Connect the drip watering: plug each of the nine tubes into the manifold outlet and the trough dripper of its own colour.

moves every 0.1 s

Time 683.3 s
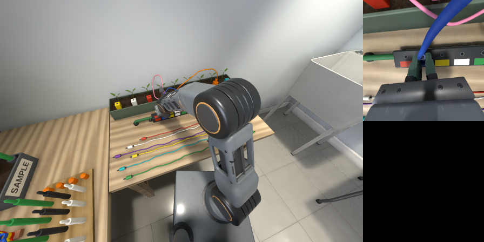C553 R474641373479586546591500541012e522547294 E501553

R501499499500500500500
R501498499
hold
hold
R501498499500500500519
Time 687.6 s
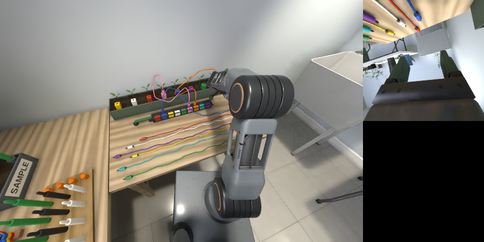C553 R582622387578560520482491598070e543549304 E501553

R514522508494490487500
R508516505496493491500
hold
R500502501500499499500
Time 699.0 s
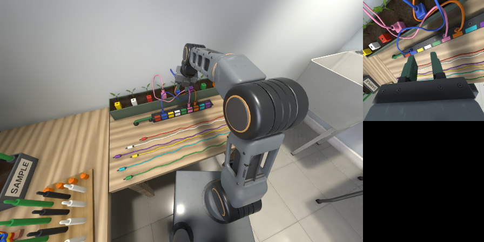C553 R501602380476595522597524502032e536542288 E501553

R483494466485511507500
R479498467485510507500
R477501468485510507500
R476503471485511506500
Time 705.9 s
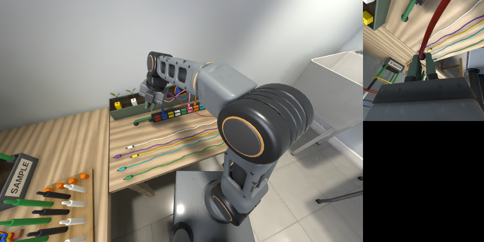C553 R467601346466594494591531475013e531540280 E501553

R516505518515488495500
R512510518514489495500
R507515519514489495500
R500519517515488495500
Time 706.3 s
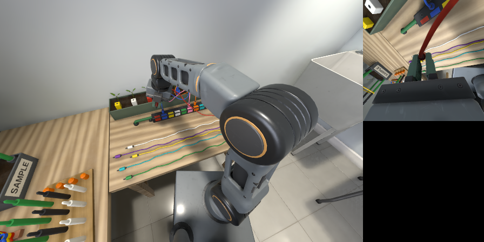C553 R473605354473596509596527497013e532540280 E501553

R495520515515488495500
R493521513515488495500
R492522512515488495500
R492524511515488495500
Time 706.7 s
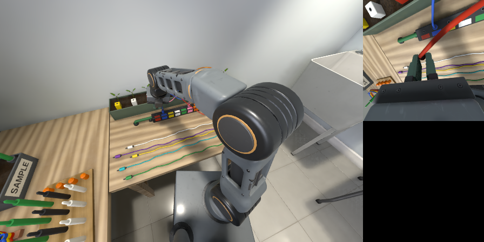C553 R471613359477595523597520517013e529541282 E501553

R493524510514489495500
R494525509514488495500
R495526508514488495500
R496523506512491497500
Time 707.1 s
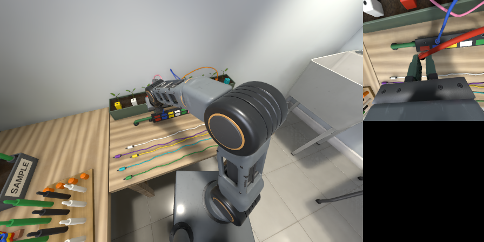C553 R468623363478590538593507536013e526543284 E501553

R496521504508494498500
R497516504504497499500
R499513503
R500507502
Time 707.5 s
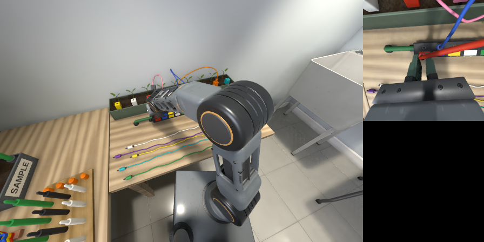C553 R466632365478587545590501544013e523544287 E501553

R500503501500500500500
R500500500
hold
hold
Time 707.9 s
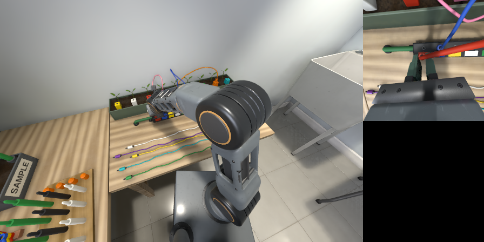C553 R466632365478587545590500544013e523544287 E501553

hold
R498506506
R496512510500500501500
R497513509
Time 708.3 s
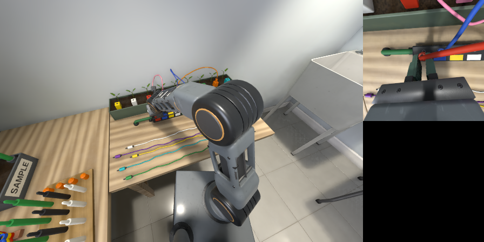C553 R465635367477587545590501544013e522545289 E501553

R498509505
R499506503
R499505502
R500505501
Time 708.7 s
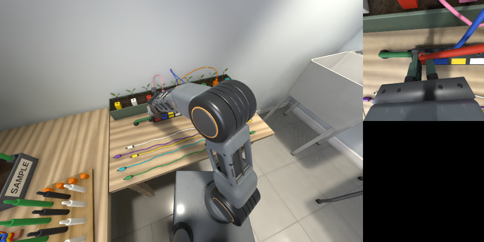C553 R465638369477586545590501544013e520547292 E501553

R500506500
R500507500
hold
hold
R501509499498500499500
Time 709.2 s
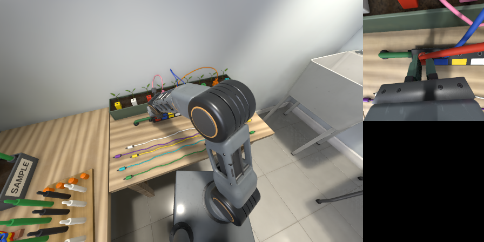C553 R465639369476586546590502544013e520547292 E501553

R501513499497500499500
R501517499496500498500
R502518499
R502521499496500497500
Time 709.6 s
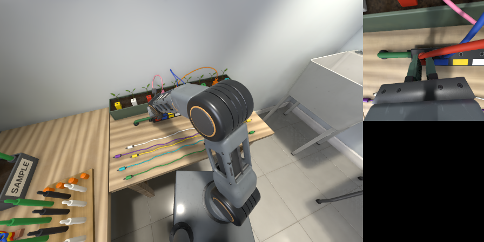C552 R464640369476586545590502544013e519548293 E501553

R502524498
R501525498
R502525498494500496500
hold
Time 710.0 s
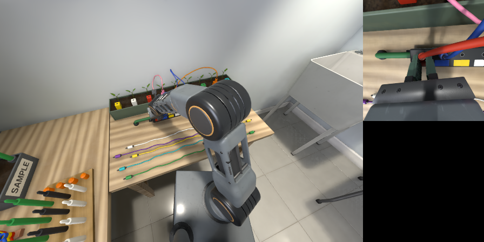C552 R464641369476586545590502544013e518548294 E501553

hold
R502516498497500498500
R501510498498500499500
R501504499499500500500
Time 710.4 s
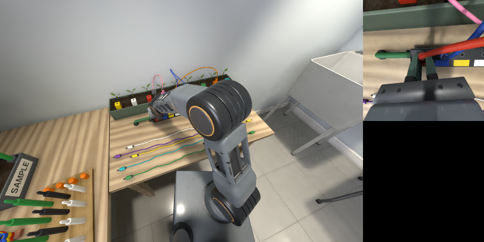C553 R465641369476586545590502544013e519548293 E501553

R501499499500501500500
R501498499
hold
hold
R501498499500500500519
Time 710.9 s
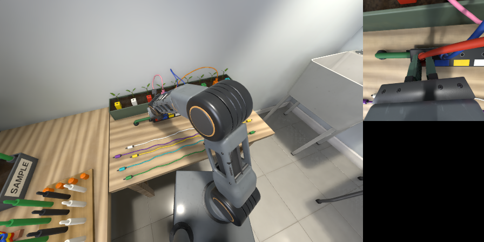C553 R465641369477586545590502544013e519548293 E501553

hold
hold
hold
hold
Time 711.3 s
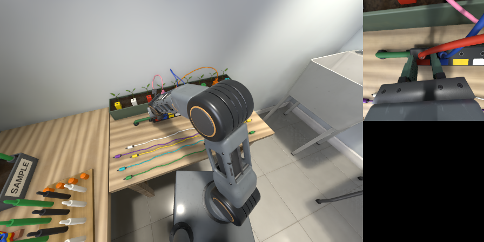C553 R465641369477586545590502544032e519547293 E501553

hold
R502496496
R505488490
R509479483500499499500
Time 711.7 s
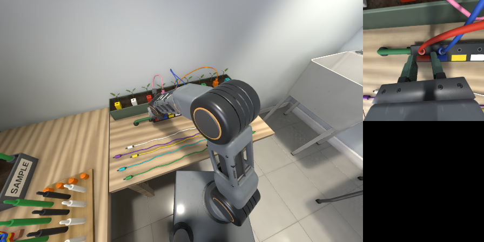C553 R466637366477586545590501544032e521546290 E501553

R513471477498498497500
R516466473496495493500
R519462469494493489500
R524462470493491486500
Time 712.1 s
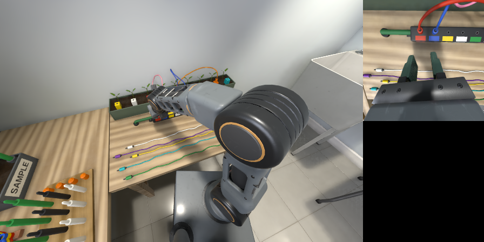C553 R473623354484591538586494551032e529540279 E501553

R531464475492490485500
R540471485492490485500
R549479496492490485500
R554487506492490485500
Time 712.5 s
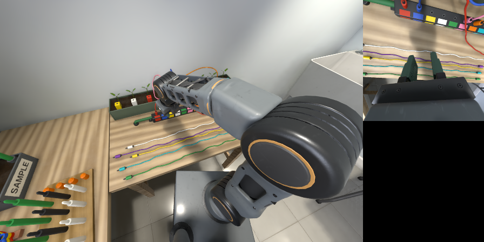C553 R490612349498596527575484564032e537538270 E501553

R555492511492491484500
R555495514492491484500
R554496516492490484500
R554497518493490485500
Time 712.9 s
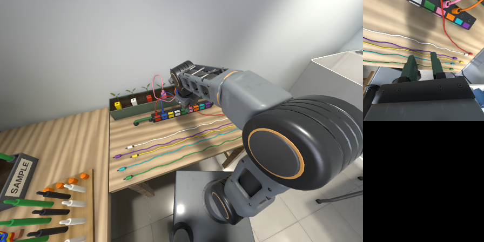C553 R513610355516597517561477576032e539538272 E501553

R553499519493491485500
R552500519492491484500
R553500521492490484500
R553501521493490484500
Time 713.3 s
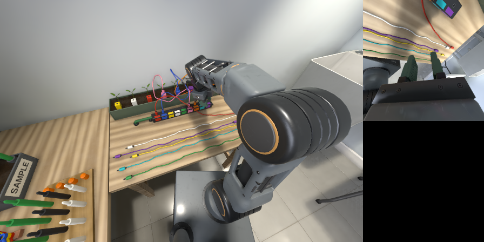C553 R534609363534593510545474586032e538539278 E501553

R552502521493490485500
R552503521493490484538
R552503522493490484500
R551504521493491484500
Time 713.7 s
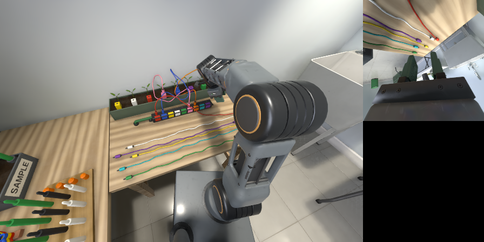C553 R555610371552585507526476593037e539541286 E501553

R550506521492491485500
R551509521492490485500
R550511521493490485500
R549513520493490484500
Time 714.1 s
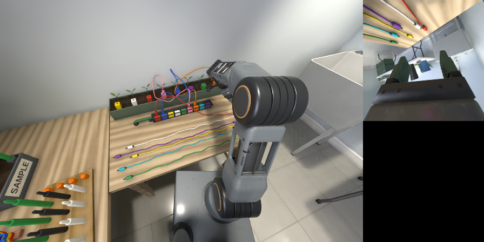C553 R576614379568573506509483598070e542545296 E501553

R547516520493490484500
R543521518493490485500
R536524515493490485500
R527523511493490486500
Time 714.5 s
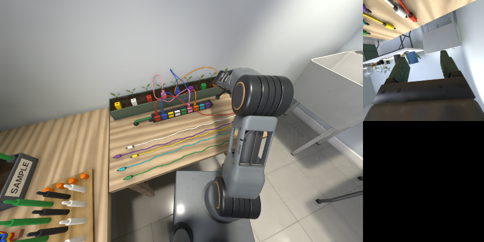C553 R592622386581558510493494600070e546551306 E501553

R518522508494491487500
R510517504496494491500
R504509502
hold
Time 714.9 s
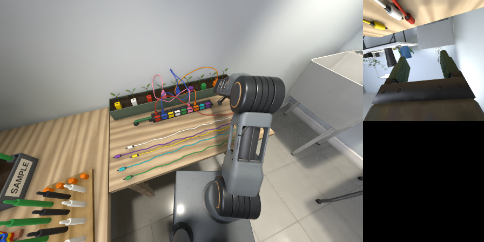C553 R596628387586550513486500599070e547555311 E501553

hold
hold
R508507498500498499460
R516514497500496499460
R519520496499495500460
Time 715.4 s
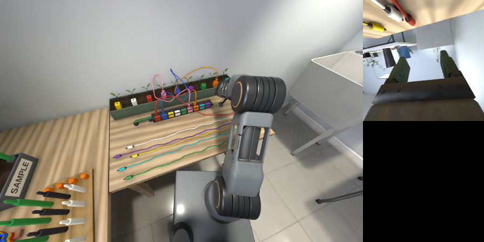C553 R599631387586550515483500599067e549555312 E501553

R517522496500495500460
R515525497500495500464
R512526498500495500500
R508524498500494500500
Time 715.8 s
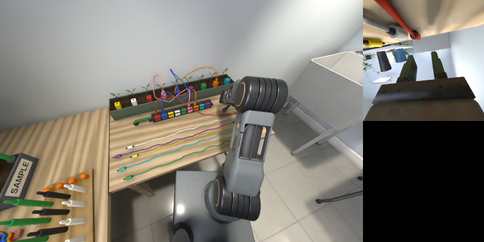C553 R605641385584550521476500597031e552558314 E501553

R505522499500495500500
R503519499500497500500
R501515500
R500508500
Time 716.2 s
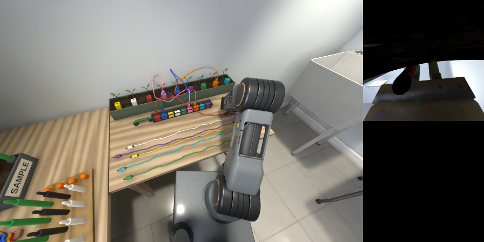C553 R607649385583550525471500596022e554561317 E501553

hold
hold
R500500500500500500478
hold
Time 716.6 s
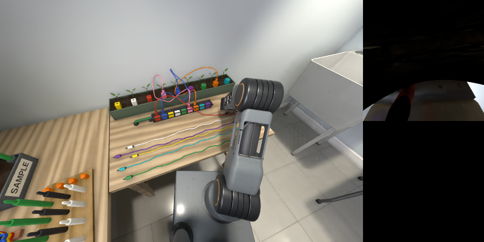C553 R607650385583550525471500596021e554561317 E501553

hold
hold
hold
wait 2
R503499501
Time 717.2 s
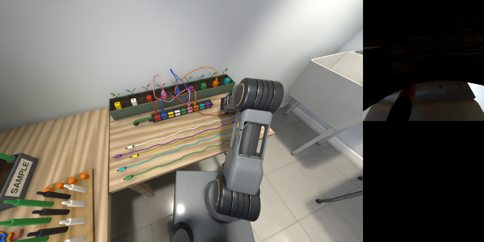C553 R607650385583550525471500596013e554561317 E501553

R505499502
R507499502
R506500502500500500510
R504500501500500500508
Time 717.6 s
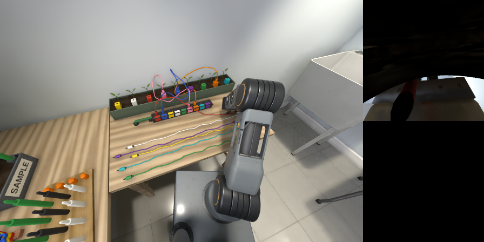C553 R609649386583550525471500596013e555562318 E501553

hold
hold
hold
R497501499
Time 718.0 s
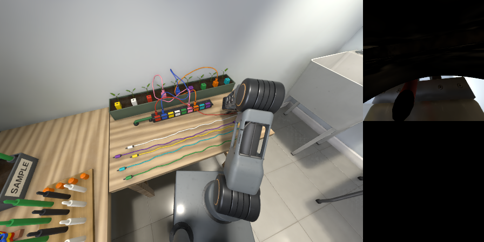C553 R609649386583550525471500596021e556562318 E501553

R494501498
R493501498
R494501498
hold
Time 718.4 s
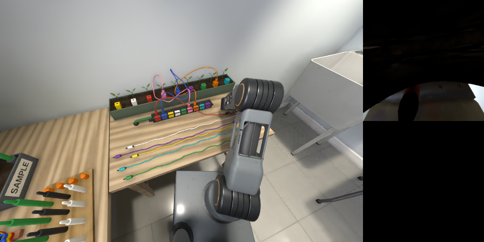C553 R607650385583549525471500596021e554561318 E501553

hold
R499502500
R499502500500500500479
hold
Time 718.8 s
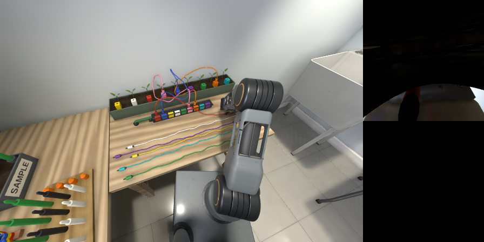C553 R607650385583549525471500596022e554561318 E501553

hold
hold
hold
hold
hold
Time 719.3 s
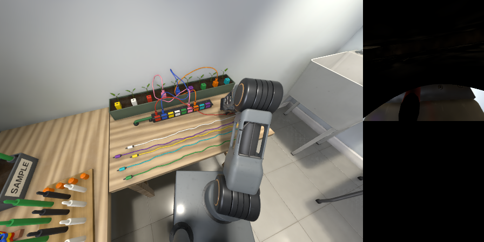C553 R607650385583549525471500596013e554561318 E501553

hold
R495492500
R490480499500500501500
R484467499501502503500
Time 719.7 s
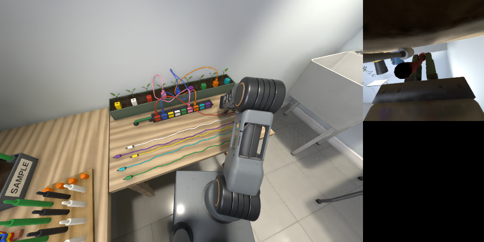C553 R604644385583550525471500596013e553559315 E501553

R479462499501503505500
R474457499503505508500
R470455499505508511500
R467456500505509513500
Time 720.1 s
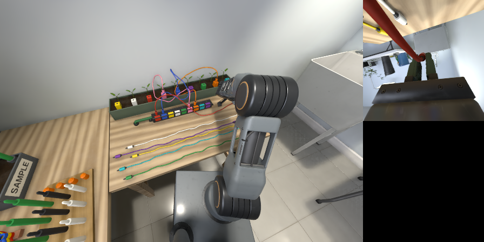C553 R593626384578559521480491598013e548550305 E501553

R465458501505509513500
R462460501505509513500
R460463501505509513500
R458466502505509513500
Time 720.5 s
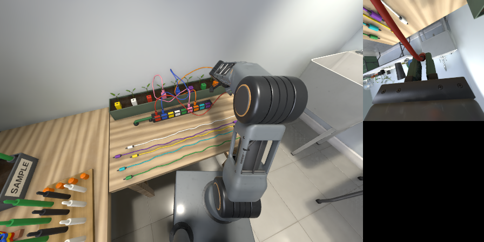C553 R576610385568571517495482598013e543546297 E501553

R455468502505509513500
R454472502505509513500
R453474502505509513500
R452476502506509513500
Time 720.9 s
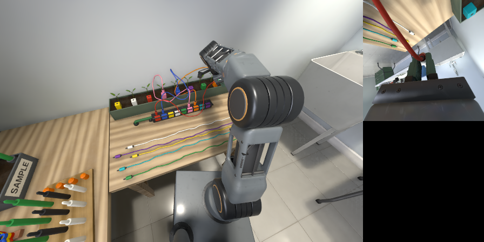C553 R557598386556581515511475596013e540545295 E501553

R451479503505509513500
R450481503505509513500
R450484504505509513500
R449486503506509513500
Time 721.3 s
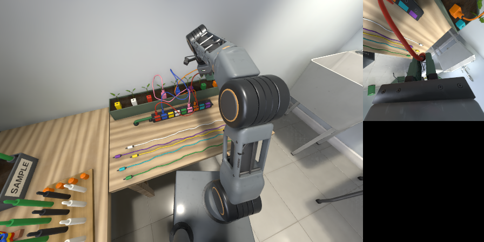C553 R536591387542589515529471591013e535546297 E501553

R449489503505509513500
R449491503505509513500
R449492504505509513500
R448493504506509513500
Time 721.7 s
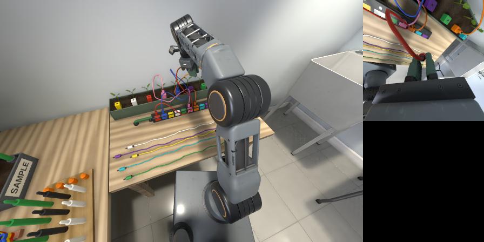C553 R514586388528594518546471584013e530548300 E501553

R448494503505509513500
R448495503505509513500
R447495503506509513500
R448496503506508513500
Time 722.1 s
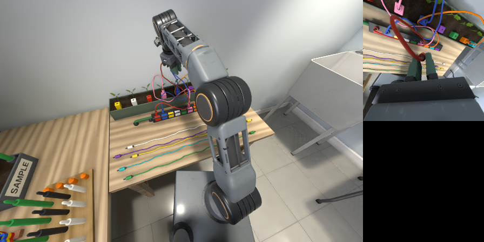C553 R493584390513597523561474575013e524552303 E501553

R448497503505508513500
R448498502505509513500
R447500502506509513500
R448502501506509513500
